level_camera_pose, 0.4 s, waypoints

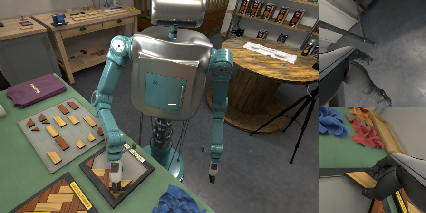R -136 827 379, 0 100 -1, 4 -1 -100, 32, tips 15 22 125, 24 68 126, 6 69 125. L 434 1105 602, 31 91 28, 20 -34 92, 96, tips 15 12 123, 21 -106 124, 4 -106 125. Base. Camera 1680, 4 66 75, 100 -7 0
R466707345500600499504499400032t500500500i500500500m500500500 L608776401531591528520466592096t500500500i500500500m500500500 B500500500

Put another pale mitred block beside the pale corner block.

R466711345503597476502476403017t501506499i499496499m500498499 L609776401
